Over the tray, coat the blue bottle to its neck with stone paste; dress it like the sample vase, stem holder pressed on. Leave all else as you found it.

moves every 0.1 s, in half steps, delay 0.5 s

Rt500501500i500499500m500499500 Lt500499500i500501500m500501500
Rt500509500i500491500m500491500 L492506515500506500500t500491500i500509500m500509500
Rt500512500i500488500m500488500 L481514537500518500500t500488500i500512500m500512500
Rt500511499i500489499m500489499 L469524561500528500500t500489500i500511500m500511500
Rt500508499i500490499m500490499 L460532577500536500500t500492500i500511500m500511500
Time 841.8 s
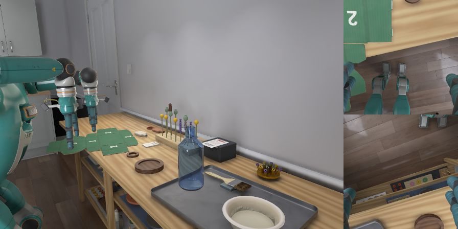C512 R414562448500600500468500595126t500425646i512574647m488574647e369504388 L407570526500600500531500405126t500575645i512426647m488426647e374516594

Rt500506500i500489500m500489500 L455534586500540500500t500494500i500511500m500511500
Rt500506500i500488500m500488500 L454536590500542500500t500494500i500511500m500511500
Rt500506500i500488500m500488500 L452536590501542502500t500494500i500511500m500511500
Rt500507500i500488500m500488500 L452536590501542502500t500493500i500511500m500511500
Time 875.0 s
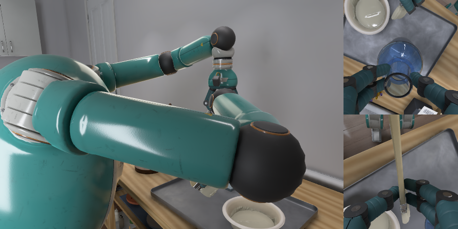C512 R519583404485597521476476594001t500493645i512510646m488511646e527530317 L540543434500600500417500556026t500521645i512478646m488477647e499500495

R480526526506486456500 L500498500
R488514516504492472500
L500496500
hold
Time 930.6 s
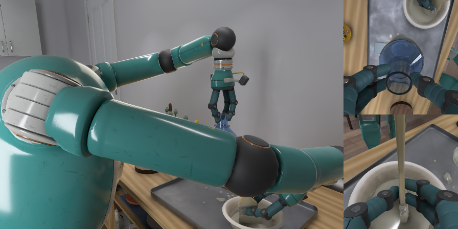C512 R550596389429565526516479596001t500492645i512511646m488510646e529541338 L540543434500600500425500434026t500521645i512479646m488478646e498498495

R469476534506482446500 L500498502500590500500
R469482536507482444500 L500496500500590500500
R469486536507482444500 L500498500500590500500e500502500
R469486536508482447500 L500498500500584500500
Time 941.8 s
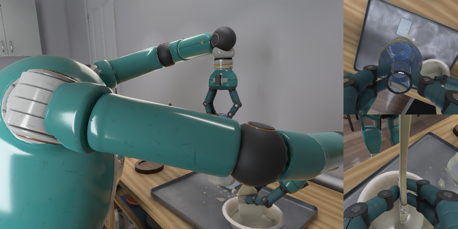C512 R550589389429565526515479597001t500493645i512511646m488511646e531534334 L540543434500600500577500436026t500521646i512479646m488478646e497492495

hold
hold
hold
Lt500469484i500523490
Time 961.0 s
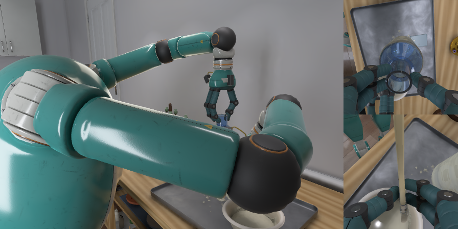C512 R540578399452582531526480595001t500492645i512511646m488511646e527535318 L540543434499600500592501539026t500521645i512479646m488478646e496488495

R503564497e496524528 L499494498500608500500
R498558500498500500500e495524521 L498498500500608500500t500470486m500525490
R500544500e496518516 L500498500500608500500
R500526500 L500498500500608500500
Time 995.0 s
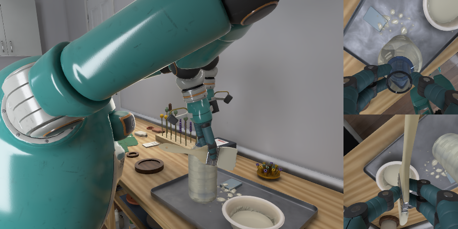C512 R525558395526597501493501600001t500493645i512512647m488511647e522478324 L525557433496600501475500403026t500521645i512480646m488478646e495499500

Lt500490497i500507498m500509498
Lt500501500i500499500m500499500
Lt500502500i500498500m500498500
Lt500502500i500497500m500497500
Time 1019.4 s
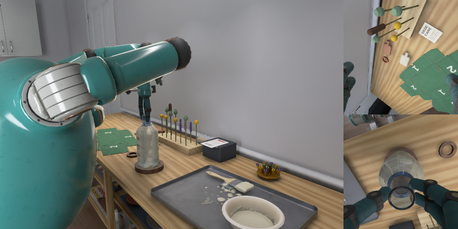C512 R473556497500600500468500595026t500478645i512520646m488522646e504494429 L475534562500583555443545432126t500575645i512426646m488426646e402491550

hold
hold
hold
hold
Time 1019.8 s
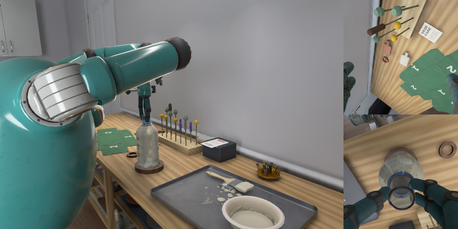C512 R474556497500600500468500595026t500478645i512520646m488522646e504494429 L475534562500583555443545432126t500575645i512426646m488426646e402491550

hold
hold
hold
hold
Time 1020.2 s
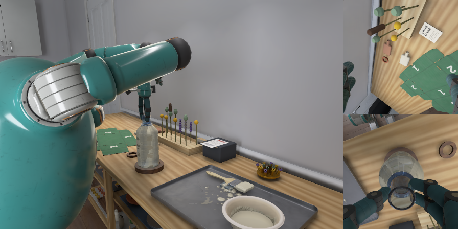C512 R474556497500600500468500595026t500478645i512520646m488522646e504494429 L475534562500583555443545432126t500575645i512426646m488426646e402491550

hold
hold
hold
hold
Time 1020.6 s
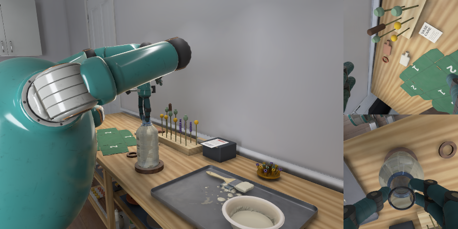C512 R474556497500600500468500595026t500478645i512520646m488522646e504494429 L475534562500583556443545432126t500575645i512426646m488426646e402491550

hold
hold
hold
R500498500
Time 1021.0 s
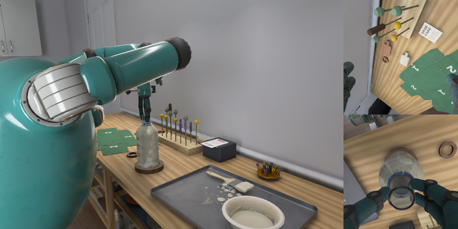C512 R474556497500600500468500595026t500478645i512520646m488522646e504494429 L475534562500583556443545432126t500575645i512426646m488426646e402491550

hold
hold
Rt500529487m500474489
hold
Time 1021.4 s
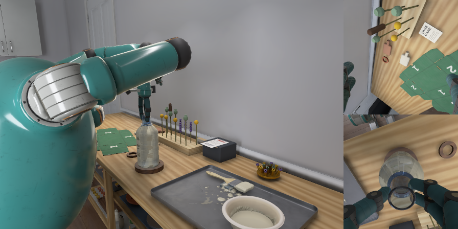C512 R474556497500600500468500595026t500478645i512520646m488522646e504494429 L475534562500583556443545432126t500575645i512426646m488426646e402491550

hold
hold
hold
R500500500t500523491i500480492m500479492 Lt500496500i500504500m500504500
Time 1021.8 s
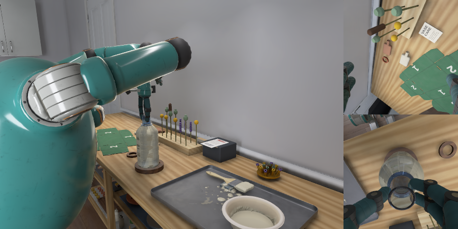C512 R474556497500600500468500595026t500478645i512520646m488522646e504494429 L475534562500583555443545432126t500575645i512426646m488426646e402491550

Rt500509497i500492497m500492497 Lt500488500i500513500m500513500
Rt500499500i500501500m500501500 Lt500488500i500512500m500512500
Rt500498500i500502500m500502500 Lt500490500i500512500m500512500
Rt500498500i500503500m500503500 Lt500493500i500512500m500512500
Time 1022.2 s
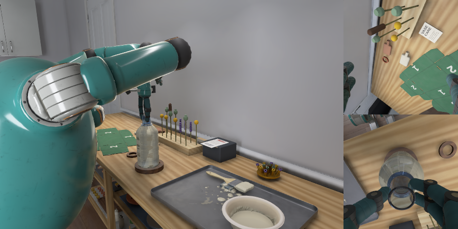C512 R474556497500600500468500595026t500478645i512520646m488522646e504494429 L475534562500583556443545432126t500575645i512426646m488426646e402491550

Rt500497500i500504500m500504500 Lt500494500i500512500m500512500
Rt500489500i500512500m500511500 Lt500495500i500512500m500512500
Rt500481500i500519500m500518500 Lt500494500i500512500m500511500
Rt500482500i500519500m500518500 Lt500492500i500505500m500505500
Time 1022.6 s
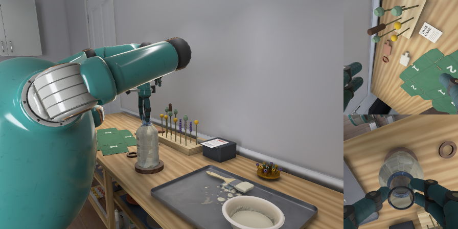C512 R473556497500600500468500595030t500476645i512522646m488523646e504494429 L475534562500583556443546432108t500563646i512438647m488438647e402491550

Lt500491500i500505500m500505500
Lt500491500
Rt500498500 Lt500501500i500502500m500502500
Lt500498500i500506500m500506500
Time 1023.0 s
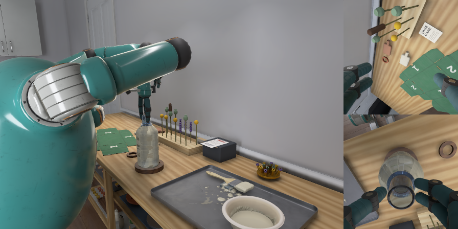C512 R474556497500600500468500595045t500468646i512530647m488531646e504494429 L475534562500583556443545432087t500556646i512453647m488453647e402491550

Lt500497499i500501500m500501500
Li500499500
Lt500500499i500498500
Lt500498500
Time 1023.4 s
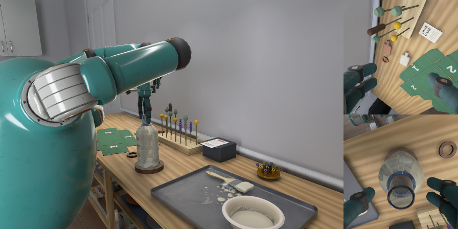C512 R474556497500600500468500595075t500454646i512545647m488545646e504494429 L475534562500583556443545432071t500546646i512458647m488458647e402491550

Lm500499500
R500498500 L498500501500498500500
R500476500 L479510510499488496500
R498452501 L454520520498474491500
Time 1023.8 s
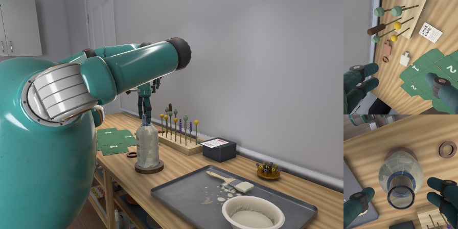C512 R474556497500600500468500595075t500453646i512546647m488546646e504494429 L475534562500583556443545432067t500544645i512460647m488460647e402491550

R475448509 L430530529499460487500
R446460518 L416538536497450485500
R419482528 L408542540495446485500
R404506533 L406542542495444485500
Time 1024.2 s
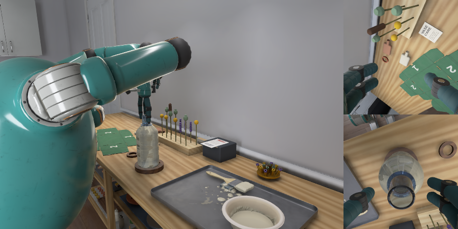C512 R474555497500600500468500595075t500453646i512546647m488546646e504494429 L474534562499583555444546431066t500543645i512460647m488460647e402491550

R408538532e443512550 L407542540497446485500
R421566529e450526546 L407540540498446483500
R439586523e462542538 L408540540498446483500
R450596519500500502500e468552534 L408542540495446485500
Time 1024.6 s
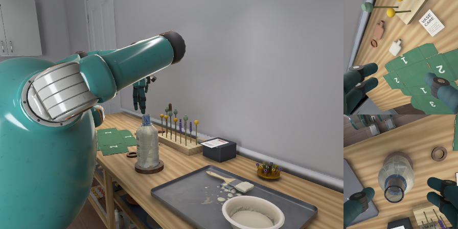C512 R466546500500600500468500595075t500453646i512546647m488546646e500489432 L458541569491585552473549417066t500542645i512460647m488459647e392494553

R455600516e468554530 L408540540495446485500
R455602516e465556529 L407540540497444485500
R455598516 L406540542498446483500
R458592515 L406540542498446483500
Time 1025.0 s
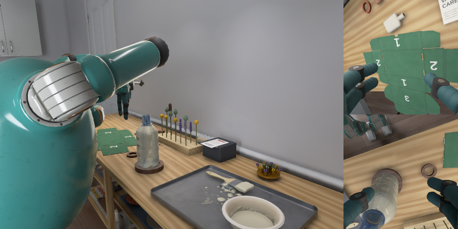C512 R448556506500600500468500595075t500453646i512546647m488546646e488492443 L438550578482588545514547413066t500542645i512460647m488459647e375496554

R464576512 L407540540498446483500
R475556509 L407542540495446485500
R486530505 L406540542496446483500
L408540542498446483500
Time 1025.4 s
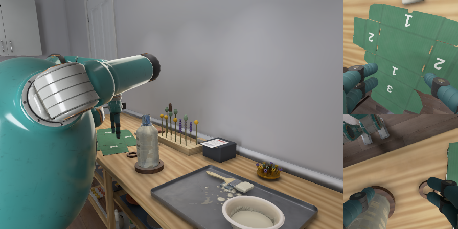C512 R438577510499600499468501595075t500453646i512546647m488546646e481503449 L417559586476591533553541426066t500542645i512460647m488459647e360496551

R500500500 L406540542498446483500
L406540542497446485500
L406540542497446485500
L407542540498446483500
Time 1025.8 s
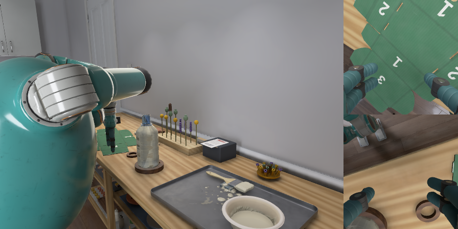C512 R431592512500600499468500595075t500453646i512546647m488546646e473514453 L397568595477595521583531453066t500542645i512460647m488459647e348494546

L405542539498446483500
L407540540498448483500
L408540540497448485500
L413538539497450485500
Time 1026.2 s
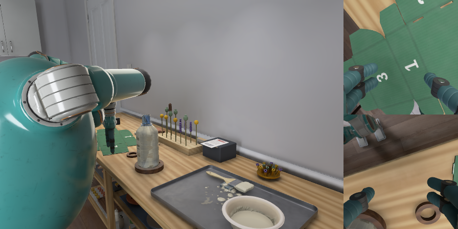C512 R430592512499600500468500595075t500453646i512546647m488546646e472515454 L377577603482598510598519490066t500542645i512460647m488459647e343493543

L429530533499460487500
L449520525500470490500
L474510513501484496500
L491504504
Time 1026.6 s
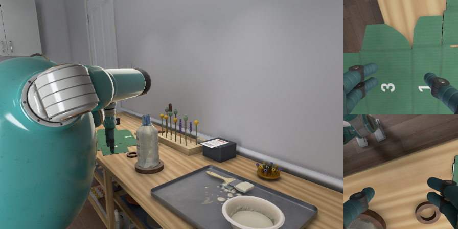C512 R430592512499600500468500595075t500453646i512546647m488546646e472515454 L356586612492600502595507530066t500542645i512460647m488459647e343495544

L500500500500500500500
hold
L500500500
hold
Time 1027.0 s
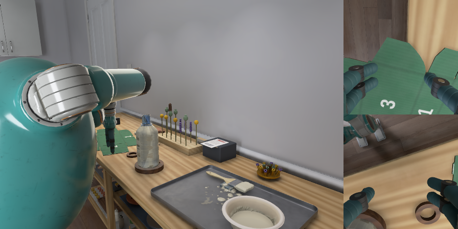C512 R430592512499600500468500595075t500453646i512546647m488546646e472515454 L342592618500600500584500555066t500542645i512459647m488459647e347504548

B499502497
B498506492
B497511485
B497515478
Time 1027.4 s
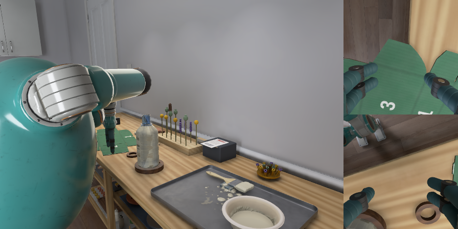C512 R431592512499600500468500595075t500453646i512546647m488546646e472515454 L342592618500600500584500555066t500542645i512460647m488459647e347505548

B496519472
B494523467
B493527462
B493531457
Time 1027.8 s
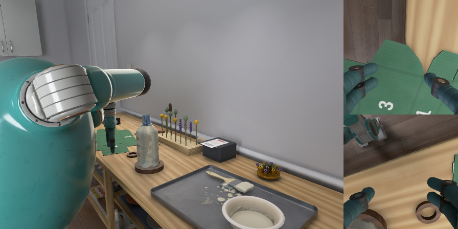C512 R431592513499600500469500595075t500453646i512546647m488546646e472515454 L344592619500600500584500554066t500542645i512459647m488459647e348505550

B493533453
B492535450
B492537448
B492538446
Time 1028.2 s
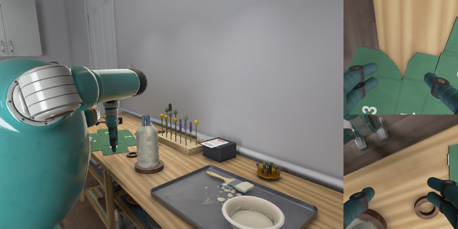C512 R433592516499600500478500598075t500453646i512546647m488546646e469515454 L356592630500600500589500546066t500542645i512459647m488459647e353505559

B491538445
B491538446
B492537447
B492536448
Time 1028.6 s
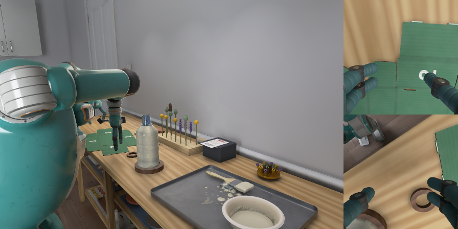C512 R436592522499600500492500600075t500453646i512546647m488546646e463515454 L376592646500600500595500533066t500542645i512460647m488459647e362505575

B492534451
B493532454
B494530458
B494527462
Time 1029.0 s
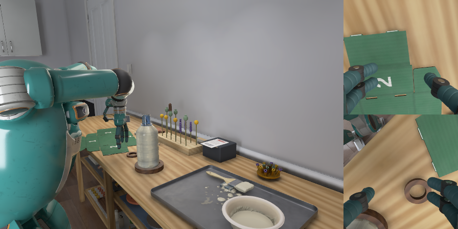C512 R440592527499600500509500600075t500453646i512546647m488546646e456515456 L401592659500600500599500517066t500542645i512459647m488459647e377505592

B494522468
B495518474
B496514480
B498510486
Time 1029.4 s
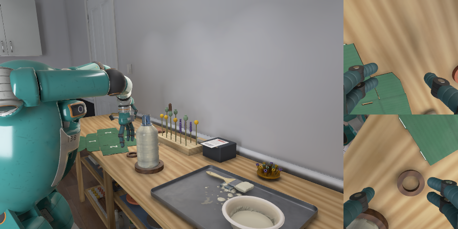C512 R445592531499600500523500597075t500453646i512546647m488546646e450515459 L426592668500600500600500502066t500542645i512460647m488459647e392505605

B499505492
hold
hold
hold
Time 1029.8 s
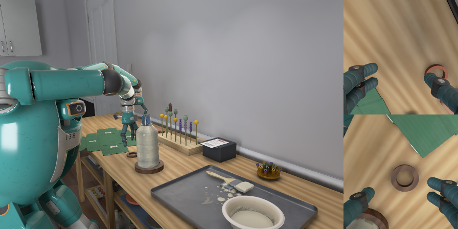C512 R448592534499600500532500595075t500453646i512546647m488546646e446515461 L441592671500600500600500493066t500542645i512460647m488459647e403505612

hold
hold
L523500489
L546500478
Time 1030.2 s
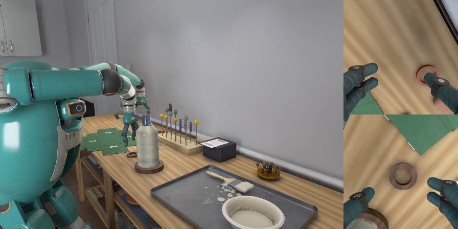C512 R449592534499600500534500594075t500453646i512546647m488546646e445515462 L445592671500600500600500491066t500542645i512460647m488459647e407505614

L565500468
L571500467
L562500471
L544500477
